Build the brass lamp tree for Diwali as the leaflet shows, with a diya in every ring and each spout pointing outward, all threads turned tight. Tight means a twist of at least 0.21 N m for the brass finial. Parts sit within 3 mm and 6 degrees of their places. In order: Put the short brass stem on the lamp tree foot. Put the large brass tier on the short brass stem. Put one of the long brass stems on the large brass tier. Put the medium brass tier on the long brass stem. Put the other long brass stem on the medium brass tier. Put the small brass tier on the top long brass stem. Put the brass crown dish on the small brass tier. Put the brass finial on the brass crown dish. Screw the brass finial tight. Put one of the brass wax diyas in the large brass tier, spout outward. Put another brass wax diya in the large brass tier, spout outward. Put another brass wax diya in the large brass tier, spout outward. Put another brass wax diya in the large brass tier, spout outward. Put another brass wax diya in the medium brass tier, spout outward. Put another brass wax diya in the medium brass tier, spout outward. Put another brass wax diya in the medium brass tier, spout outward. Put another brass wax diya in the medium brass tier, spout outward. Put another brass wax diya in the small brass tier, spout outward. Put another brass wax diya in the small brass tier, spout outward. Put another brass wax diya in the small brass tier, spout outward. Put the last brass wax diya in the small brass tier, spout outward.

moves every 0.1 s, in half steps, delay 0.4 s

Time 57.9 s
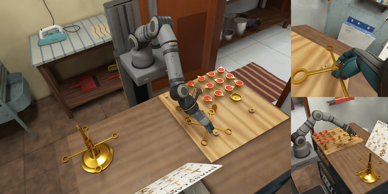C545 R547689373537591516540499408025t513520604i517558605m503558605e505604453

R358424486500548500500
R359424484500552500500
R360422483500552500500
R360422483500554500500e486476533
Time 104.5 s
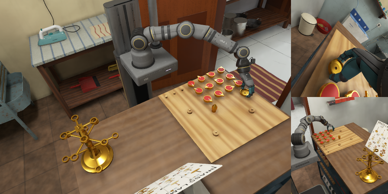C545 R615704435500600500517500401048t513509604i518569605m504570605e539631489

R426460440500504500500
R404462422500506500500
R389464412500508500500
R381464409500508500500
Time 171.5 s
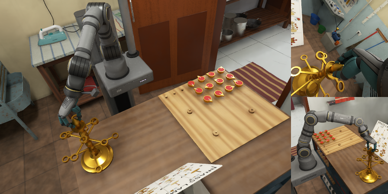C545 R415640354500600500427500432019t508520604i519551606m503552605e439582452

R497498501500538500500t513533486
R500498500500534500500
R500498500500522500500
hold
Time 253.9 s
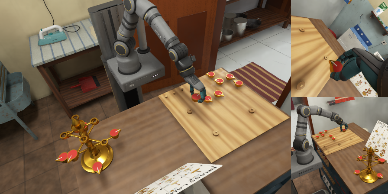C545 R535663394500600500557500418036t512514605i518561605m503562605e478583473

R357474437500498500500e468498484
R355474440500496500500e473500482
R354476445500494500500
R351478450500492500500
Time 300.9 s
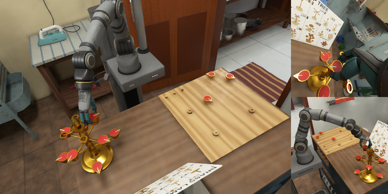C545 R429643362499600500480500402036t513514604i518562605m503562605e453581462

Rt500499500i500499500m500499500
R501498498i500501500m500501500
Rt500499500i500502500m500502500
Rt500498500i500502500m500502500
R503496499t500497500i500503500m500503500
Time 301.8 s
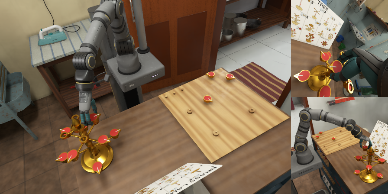C545 R429644362500600500480500402040t513512605i518565605m503564605e453581462

R626524493500464500500
R639534494500460500500
R643536499500458500500
R646538507501456498500
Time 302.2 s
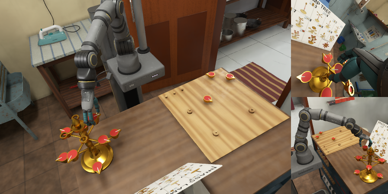C545 R434643362500600500484500401049t513508605i518569605m503570605e453581463

R646536519501454498500
R643536531501454498500
R642536542500454500500
R640534550500454500500
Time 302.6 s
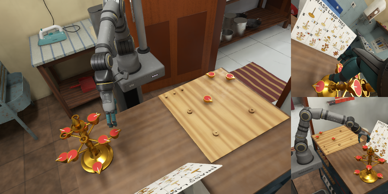C545 R454647361499600500504500400049t513508605i518570605m503570605e456581463

R636534557500452500500
R635532563500452500500
R630530567501452498500
R629530573501452498500
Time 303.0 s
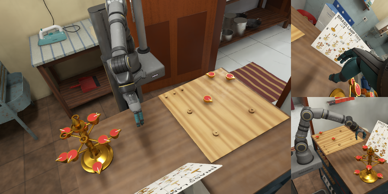C545 R476653365499600500528500404049t513508605i518570605m503570605e458581463

R627528577501452498500
R625528580500452500500
R624528582500452500500
R624530582501452498500
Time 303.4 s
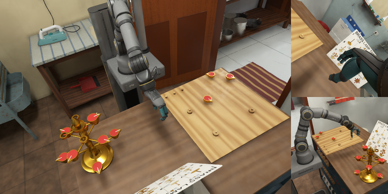C545 R497658374499600500551500414049t513508605i518570605m503570605e460581464

R622530581501454498500
R624530582501454498500
R624528582501454498500
R623528584501452498500
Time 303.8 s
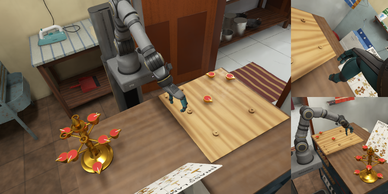C545 R517662386499600500571500430049t513508605i518570605m503570605e463581464

R623528584500452500500
R621528583500452500500e554530478
R622530585500454500500
R619530586501454498500
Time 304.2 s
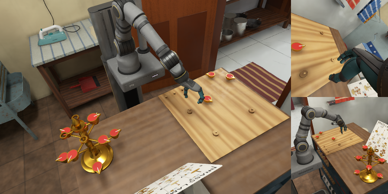C545 R533666397499600500585500447049t513508605i518570605m503570605e467583461

R618532588501454498500
R614532590501456498500
R612532594501456498500
R608534596501458498500
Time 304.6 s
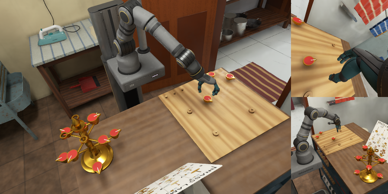C545 R552671409499600500595501470049t513508605i518570605m503570605e475587458

R606534602501458498500
R601536606501460498500
R593538611498462499500
R585542613498466499500
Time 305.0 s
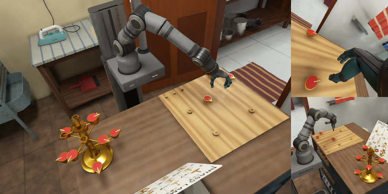C545 R573677425499600500600501497049t513508605i518570605m503570605e485594455

R579544616499468497500
R572546612501470498500
R558548593501476498500
R543548570501482498500
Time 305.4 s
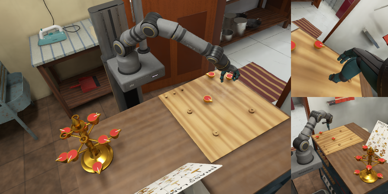C545 R589682441499600500598501519049t513508605i518570605m503570605e496604455

R525536542
hold
hold
R499500502500498500500
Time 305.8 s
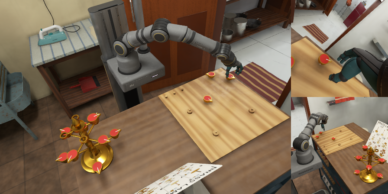C545 R601689458499600500594501535049t513508605i518570605m503570605e506614460

R498498499
hold
hold
R491512511
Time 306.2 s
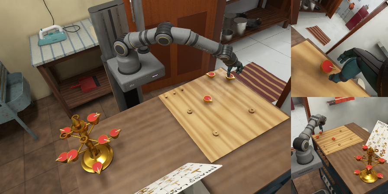C545 R605694463500600500592500539049t513508605i518570605m503570605e509619462

R483526522t500503500i500497500m500497500
R480540528t500505500i500495500m500495500
R484542521t500505500i500495500m500495500
R490532513t500505500i500495500m500495500
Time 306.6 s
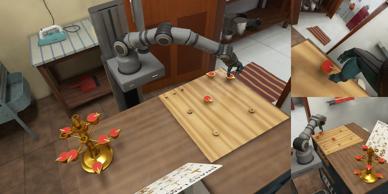C545 R605694463500600500592500540049t513508605i518570605m503570605e509619462

Rt500504500i500495500m500495500
Rt500499500i500501500m500495500
Rt500503500i500499500m500499500
Rt501510499i499496500m500499499
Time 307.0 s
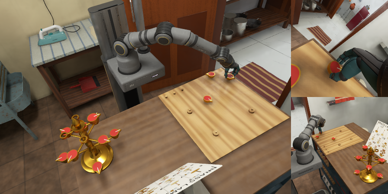C545 R602700467500600500592500540040t513513605i518565605m503565605e509618461

Rt501516498i499492499m500497499
hold
Rt501514497i500490498m501493498
hold
hold
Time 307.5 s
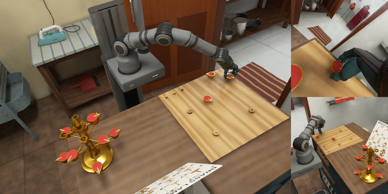C545 R602701468500600500592500540037t513514605i518563605m503563605e509619461

Rm500494499
R497498498
hold
hold
hold
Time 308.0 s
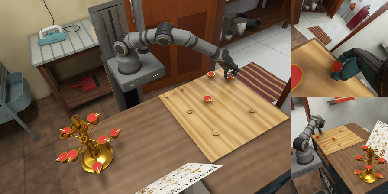C545 R602701468500600500592500540036t513515605i518563605m504563605e509619461

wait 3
R498496499
R498492499
R498484499
R496476495
R486462480
R470450460
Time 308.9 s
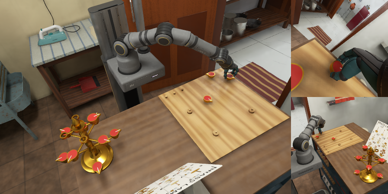C545 R602701468500600500592500540036t513515604i518562605m503563605e509619461

R452440431
R435436408
R424436395
R418436389
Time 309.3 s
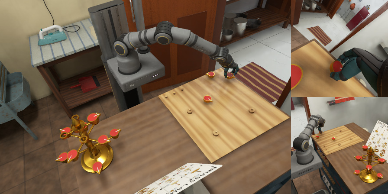C545 R601698467500600500592500540036t513514604i518562605m503563605e508617461

R418436386
R418436386t500515497
R418436386
R416436385500502500500e439468477
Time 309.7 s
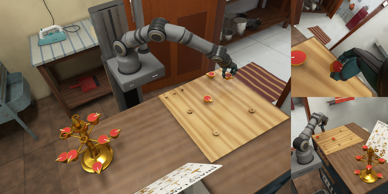C545 R593689455500600500592500539036t513514604i518562605m503563605e500609455

R412436388
R408438390500506500500
R404440394500508500500
R399442399500512500500
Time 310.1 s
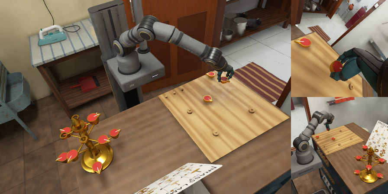C545 R581680438500600500592500540036t513515604i518562605m503563605e489603449

R392444406501514503500
R388446411501518503500
R382448417501522503500
R376450422500526500500
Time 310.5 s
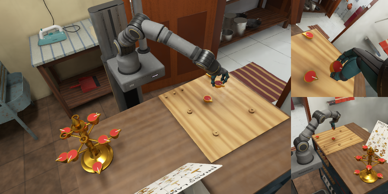C545 R569671423501600500592500538036t512515604i518562605m503563606e480598446

R372452429500530500500
R366454435500534500500
R363458442500538500500
R360462448500540500500
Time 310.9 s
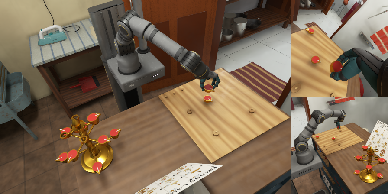C545 R551662407500600500596500529036t512515604i518562605m503563606e470593446

R357466455500544500500
R357468460502546501500
R355468463502546501500
R354468465501546503500
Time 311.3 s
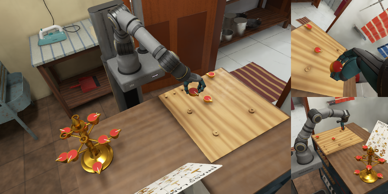C545 R533655398500600500599500515036t512515604i518562605m503563606e460587452

R354468465501546503500
R354468465499548502500
R352470464500548500500
R352470464500548500500
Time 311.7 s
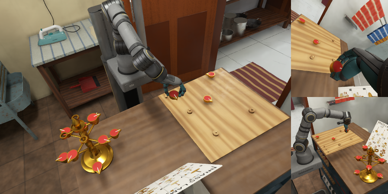C545 R509650390501600500599499489036t512515604i518562605m503563606e454582460

R354470465502548501500
R354470465502548501500
R354470465500548500500
R354470465499546502500
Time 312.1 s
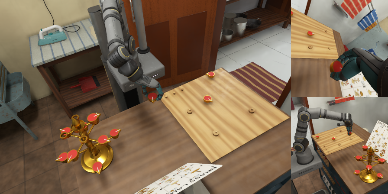C545 R489645385500600500594500467036t512515604i518562605m503563606e451579467

R354470465499546502500
R355470463499548502500
R355470463500548500500
R355470463500548500500t502514497
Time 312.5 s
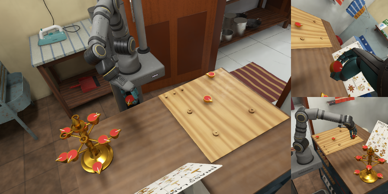C545 R466641380500600500583500444036t512515604i518562605m503563606e448579469

R355470463500548500500
R355472463499548502500
R355474459499550502500
R356476454499550502500
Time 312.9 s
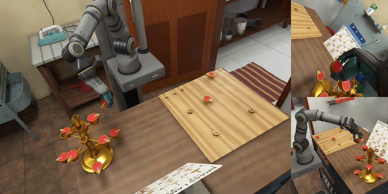C545 R444636375500600500566500425036t512515604i518562605m503563606e445580467

R362484444502550501500
R376494431500548500500
R425520418499538502500
R481544408499526502500
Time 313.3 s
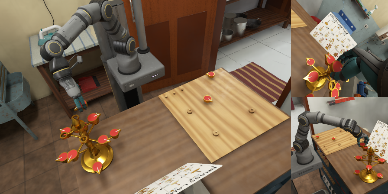C545 R422632369500600500545500411036t513515604i518562605m503563606e439583461

R521560420499514502500
R534562436
R526546462
hold
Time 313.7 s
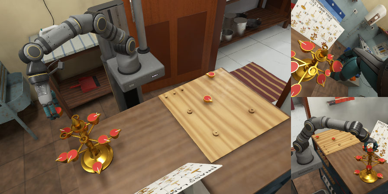C545 R400629361500600501521501402036t513515604i518562605m503563606e432592450

hold
hold
hold
hold
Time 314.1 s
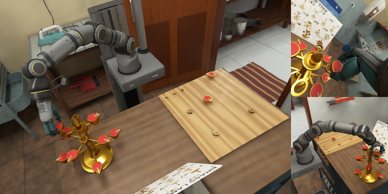C545 R401638349500600501512501401036t513515604i518562605m503563606e432598443

hold
hold
R502500501
Rt500514498
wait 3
R503506499499500502500
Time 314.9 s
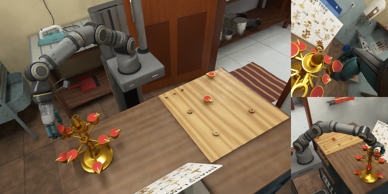C545 R402640348500600500512500401036t513515604i518562605m503563606e432598443

R504514500
R504522500
R503526502
hold
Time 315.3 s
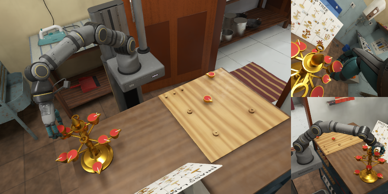C545 R402640348500600500512500401036t513514604i518562605m503563606e432598443

hold
R500504500
hold
hold
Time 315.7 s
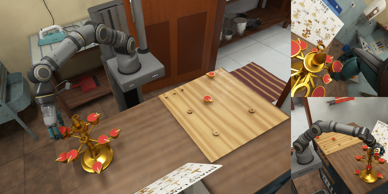C545 R403643348499600500512500401036t513514604i518562605m503563606e433597443

hold
R500498500t501511499i500493499m500495499
Rt500504500i500498500m500498500
Rt500499500i500501500m500501500
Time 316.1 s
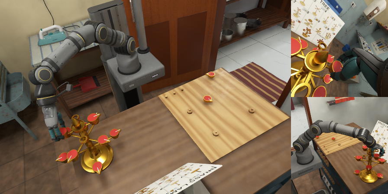C545 R403644348499600500512500401036t512514604i518562605m503563606e433597444

Rt500499500i500501500m500501500
R502498501t500498500i500502500m500502500
R502494501t500498500i500502500m500502500
R508474502t500495500i500506500m500506500
R517450503t500496500
R534422505t500498500
R553402512i499501500
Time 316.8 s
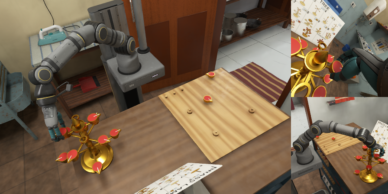C545 R403644348499600500512500401040t512512605i518564605m503565606e433597443

R572392516
R589390521
R610410526
R626438530
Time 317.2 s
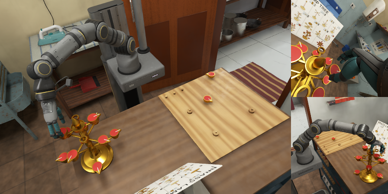C545 R406637349499600500512500401049t512508605i518570605m503570606e434596444

R640472534500498500500
R646500535
R646524535
R645540537500496500500
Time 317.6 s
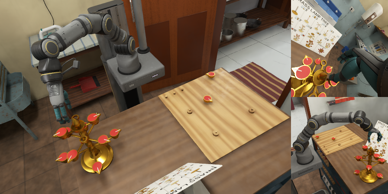C545 R419621352499600500512500401049t512508605i517570605m503570606e440591448

R640552536
R639558535
R637564534501498498500
R637566534503498499500
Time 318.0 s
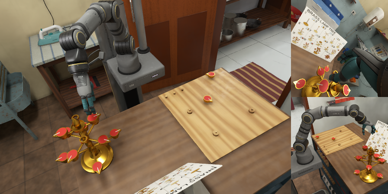C545 R441621357499600499513500401049t512508605i517570605m503570606e449583458

R637566534501496498500
R637566534
R635568533
R635568533500498500500
